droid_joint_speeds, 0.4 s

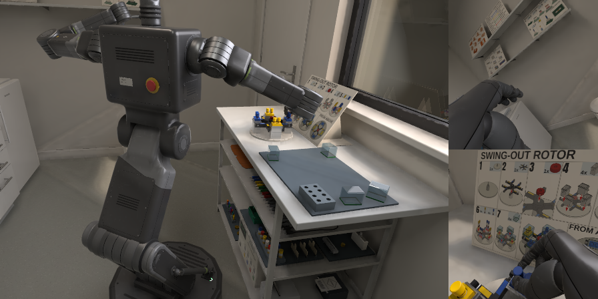R joints 45 54 -56 87 24 -44 107, 617 -348 945, 49 41 -77, 67 -74 4, 4, tips 15 34 124, 16 60 126, 7 45 63, -10 43 56, -22 42 51. L joints 57 83 -28 132 29 -111 71, 377 501 1272, 33 47 -82, -47 -67 -57, 96, tips 15 12 123, 21 -106 124, 4 -106 125, -13 -107 122, -28 -104 102. Torso joints 377. Base. Camera -824 -607 1367, 84 35 -41, 40 -91 4

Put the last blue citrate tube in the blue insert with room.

[0.01, 0.00, 0.00, 0.00, 0.01, -0.01, -0.01, 0.92, -0.001, -0.033, 0.008, -0.004, 0.034, 0.009, 0.000, 0.000, 0.000, 0.000, 0.000, 0.000, 0.000, 0.000, 0.000, 0.00, 0.00, 0.00, 0.00, 0.00, 0.00, 0.00, 0.00, 0.000, 0.000, 0.000, 0.000, 0.000, 0.000, 0.000, 0.000, 0.000, 0.000, 0.000, 0.000, 0.000, 0.000, 0.000, 0.000, 0.000, 0.000, 0.000]
